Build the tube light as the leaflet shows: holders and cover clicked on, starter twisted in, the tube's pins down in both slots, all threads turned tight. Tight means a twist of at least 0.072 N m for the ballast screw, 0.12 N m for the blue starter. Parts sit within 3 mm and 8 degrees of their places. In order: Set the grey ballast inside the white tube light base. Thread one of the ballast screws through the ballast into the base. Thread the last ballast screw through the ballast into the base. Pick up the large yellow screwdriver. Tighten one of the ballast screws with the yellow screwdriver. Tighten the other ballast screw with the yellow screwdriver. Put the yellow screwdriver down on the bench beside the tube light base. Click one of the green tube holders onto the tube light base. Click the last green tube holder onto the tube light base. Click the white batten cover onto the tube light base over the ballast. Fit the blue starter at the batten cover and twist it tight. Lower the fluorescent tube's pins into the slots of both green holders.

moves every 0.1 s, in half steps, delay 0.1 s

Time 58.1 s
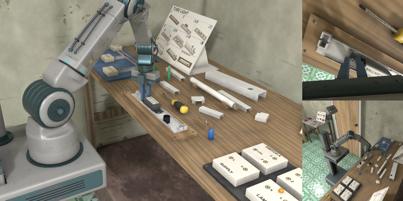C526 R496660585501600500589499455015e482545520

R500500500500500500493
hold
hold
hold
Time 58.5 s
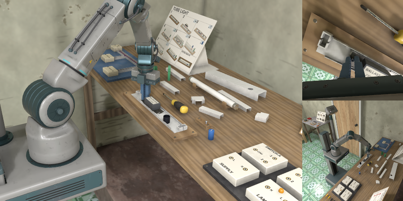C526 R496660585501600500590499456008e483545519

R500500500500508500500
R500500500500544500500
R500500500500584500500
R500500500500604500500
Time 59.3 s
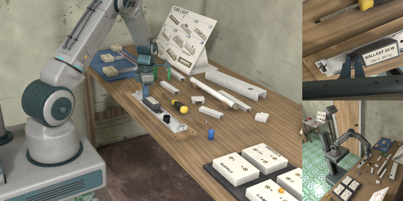C526 R496660585500600501510501400008e474543524

R500500500498608498500
R500500500500606498500
R500500500500606500500
R500500500500606500500e462502522
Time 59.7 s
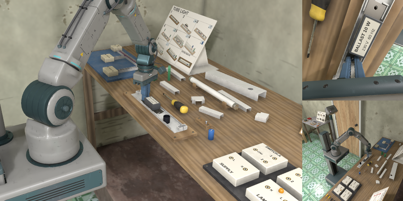C526 R496660585500600500435500424008e467542528

R500500500498606500500
R500500500498606500500
R500500500500606500500
R500500500500606498500
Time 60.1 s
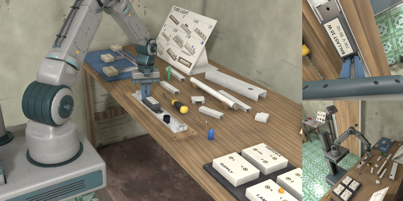C526 R496660585500600500400500492008e460542532

R500500500500606498500
R500500500500606500500
R500500500500606500500e464512522
R500500500500606500500
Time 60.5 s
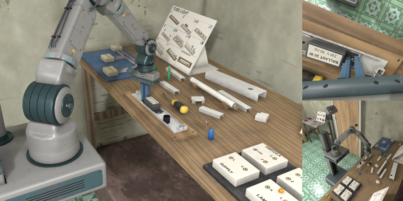C526 R496660585500600500425500566008e453543536

R500500500500606500500
R500500500500606500500
R502500500500606500500
R502500500500608500500
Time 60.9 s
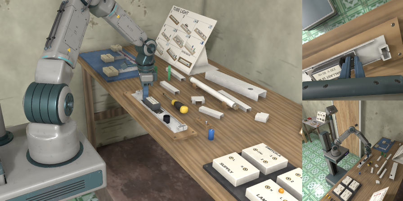C526 R496660585500600500494500600008e446546540

R502500500500608500500e462522524
R500500500498606500500
R500500500498606498500
R500500500500606498500
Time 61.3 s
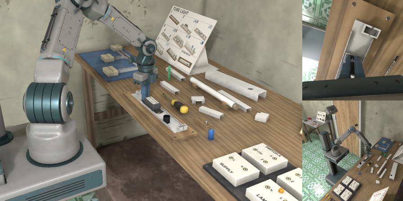C526 R496660585500600500567500574008e438550544

R500500500500606498500
R500500500500606500500
R500500500500606500500e470528518
R500500500500606500500
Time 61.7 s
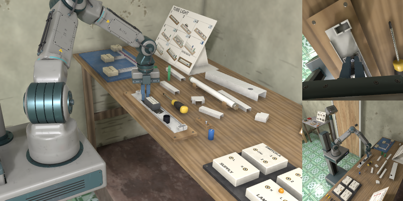C526 R496660585500600500600500504008e432555548

R500500500500600498500
R500500500500564498500
hold
hold
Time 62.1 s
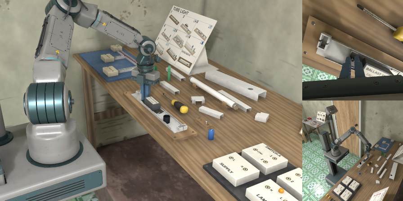C526 R496660585500600500586500449008e427559551

hold
R500500500500500500506
R500498500500494500500
R500496500500456500500e508490496
R502494500500416500500
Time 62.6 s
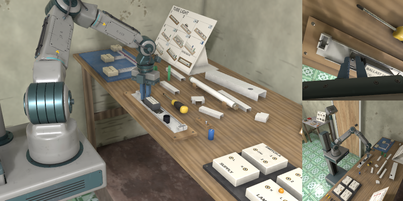C526 R496660585500600500587500450014e427559551

R502494498500396500500
R502494498500392500500
R500496500500394500500e526476482
R498496500500394502500
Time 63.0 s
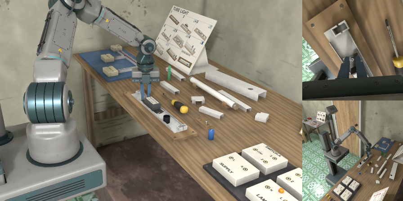C526 R496659585501600500598499518014e432554547

R500498500500394502500
R502498500500394500500
R500500498500392500500
R498500500500392500500e528482482
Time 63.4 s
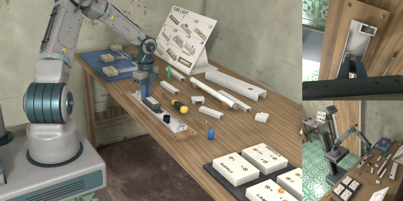C526 R496659585500600500557500582014e438549543

R500500498500394500500
R500500500500394500500
R500500500500394502500
R502498500500394500500
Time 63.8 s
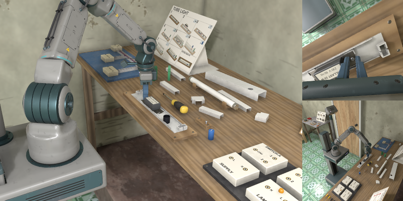C526 R496659585500600500481500598014e445545539

R500500498500394500500e528490484
R498500498500394500500
R500500500500394500500
R502500500500394500500
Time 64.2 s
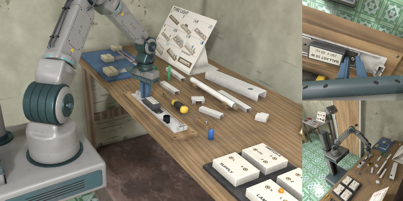C526 R496659585500600500416500555014e452543535

R500498500500394502500
R500498500500394502500
R500500500500394500500
R500500500502394500500e526498484
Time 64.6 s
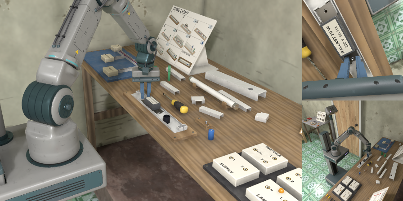C526 R496659585500600500402500479014e460541531

R500500498500394500500
R500500498500392500500
R500502500500392500500
R500502500500394500500
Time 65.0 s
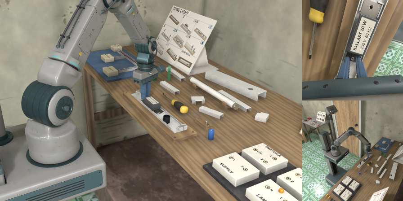C526 R496659585500600500447500415014e466541528

R500502500500394502500
R500502500502394502500
R500504500502394500500
R500504498500394500500e528508486
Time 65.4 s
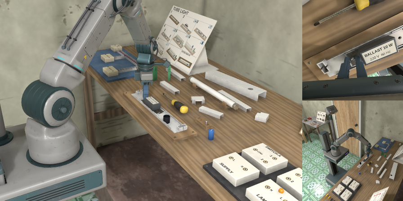C526 R496659585500600500523500403014e474542523

R500504498500394500500
R500504500500402500500
R500502500500438500500
hold
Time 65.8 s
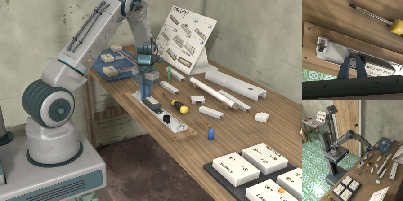C526 R496660585501600500584499446014e481544520

R500500500502496502500
R500500500500500502494
hold
R500500500500508500500
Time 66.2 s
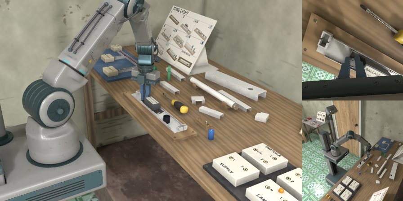C526 R496660585500600500590500455009e482545520

R500500500500544500500
R500500500500584500497
R500500500500604498500
R500500500500606498500
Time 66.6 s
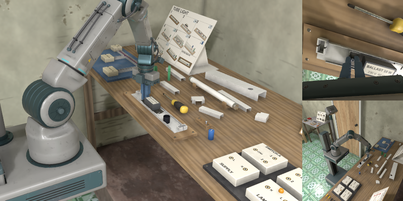C526 R496660585500600500571500430008e480544521

R500500500498606500500e460492522
R500500500498608500500
R500500500500606498500
R500500500500606498500
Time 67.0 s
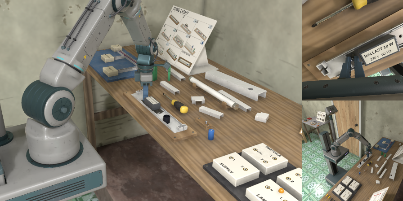C526 R496660585500600500499500400008e472542525

R500500500498606500500
R500500500498606500500
R500500500500606500500
R500500500500606500500e464502522
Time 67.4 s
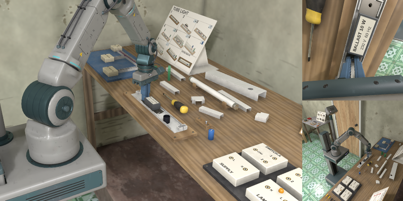C526 R496660585500600500428500430008e465542529

R500500500500606500500
R500500500498606500500
R500500500500608500500
R500500500500608498500
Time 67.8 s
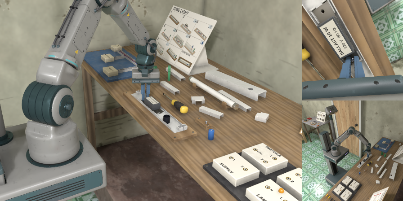C526 R496660585500600500400500502008e458542533

R500500500500606498500
R500500500498606500500
R500500500500606500500e462514522
R500500500500606500500
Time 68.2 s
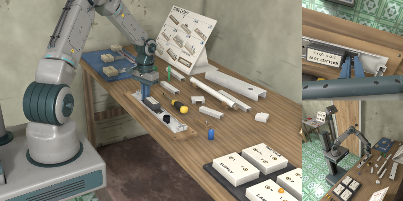C526 R496660585500600500432500573008e451544537

R500500500500606500500
R500500500500606500500
R500500500500606500500
R500500500500606500500e464520522
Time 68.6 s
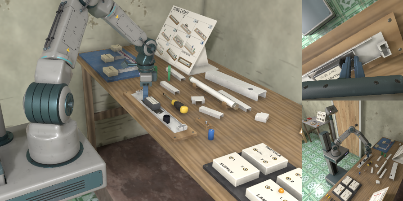C526 R496660585500600500504500600008e443547541

R500500500500606500500
R500500500498606498500
R500500500500606498500
R500498500500608500500
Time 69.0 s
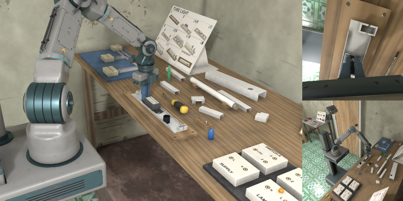C526 R496660585500600500574500567008e436551545

R500498502500608500500e470528520
R500498502500606500500
R500498502500606498500
R502498502500600498500
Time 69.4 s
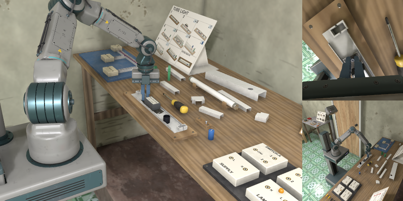C526 R496660585500600500600500494008e430557549

R502498502500562500500
R502498502502522500500e492510504
hold
hold
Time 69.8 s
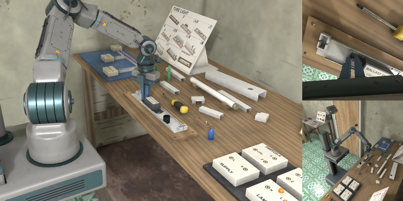C526 R496660585499600500586500449008e426560551

R500498500500498500506
R500498500500492500500
R500496500500456500500
R502496498500416500500
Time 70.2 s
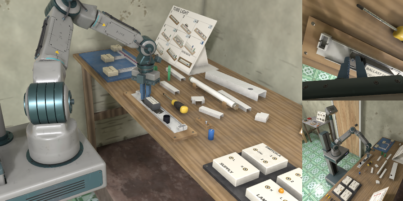C526 R496660585500600500587500450014e426561551

R502494500500396500500
R500494500500392500500
R498494500502392500500
R500496498502394500500e526474482
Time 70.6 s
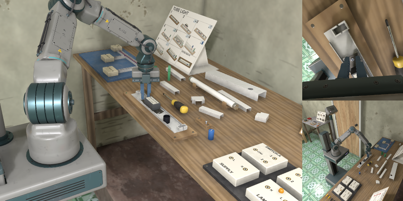C526 R496659585500600500598500517014e431554548

R502498498500394500500
R500500500500392500500
R500500500500394500500
R500500498500394500500
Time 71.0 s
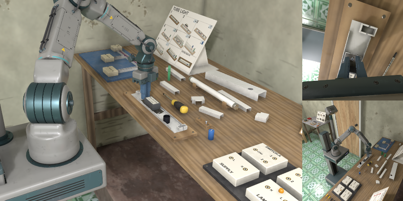C526 R496659585500600500556500583014e438549544

R500500500500394500500
R502498500500394500500e530486484
R500498500500394500500
R498500500500394500500
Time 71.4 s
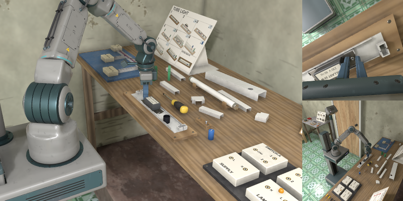C526 R496659585500600500481500598014e445545540

R500500498500394502500
R502500500500392502500
R500500500500392500500
R498500500500394500500e526494484
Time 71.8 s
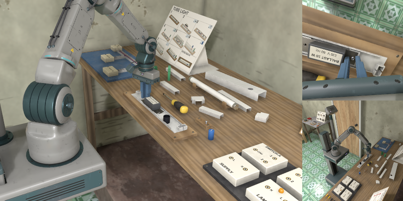C526 R496659585500600500416500555014e453543535

R500500500500394500500
R502500500500394500500
R500498498500394500500
R500498498500394500500
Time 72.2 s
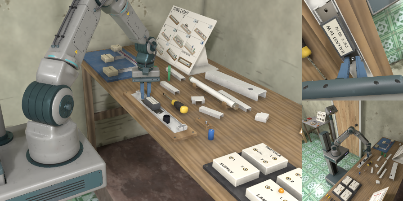C526 R496659585500600500402500479014e459542532

R500500500500394500500
R500502500502394502500e530500484
R500502500502394502500
R500502498500394500500
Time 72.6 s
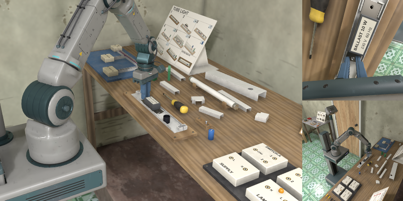C526 R496659585500600500447500415014e466541528

R500502500500394500500
R500502500500394500500
R500502500502394500500
R500504500502394500500
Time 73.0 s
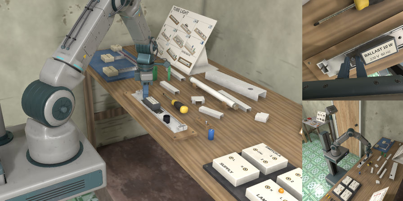C526 R496659585500600500523500403014e473542524

R500504500500394500500
R500504500500400500500
R500502500500438502500
R500502498500478502500
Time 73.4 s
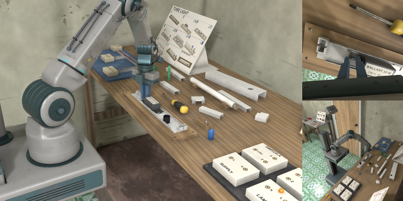C526 R496660585501600500584499446014e481544520

R500500500
R500500500500500500494
hold
hold
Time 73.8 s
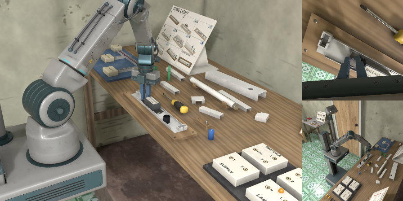C526 R496660585500600500589500455012e482545520

hold
R500500500500508500500
R500500498500544500500
R500500498500584500500
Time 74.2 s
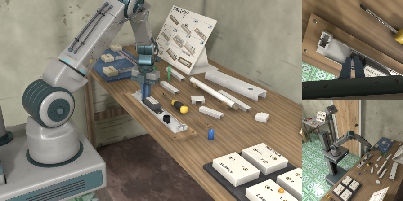C526 R496660585500600500588500453008e482545520

R500500500500604498500
R500500500498606498500
R500500500498606500500
R500500500500608500500
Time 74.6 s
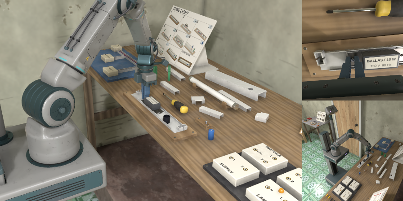C526 R496660585500600500538500408008e476543523

R500500500500606500500
R500500500500606500500e460496522
R500500500498606500500
R500500500498606498500
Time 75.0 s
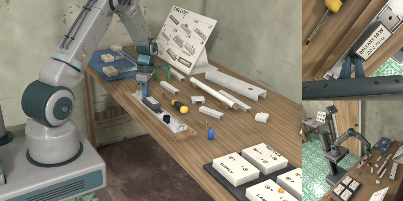C526 R496660585500600501461500408009e469542527

R500500500498606498500
R500500500500606500500
R500500500500606500500
R500500500500606500500
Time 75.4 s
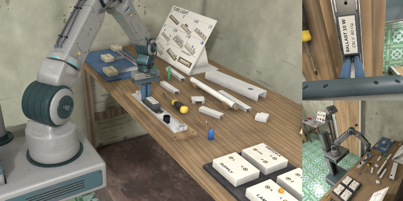C526 R496660585500600500407500463009e462542531

R500500500500606500500
R500500500500608500500
R500500500498608500500e460510524
R500500500498606500500
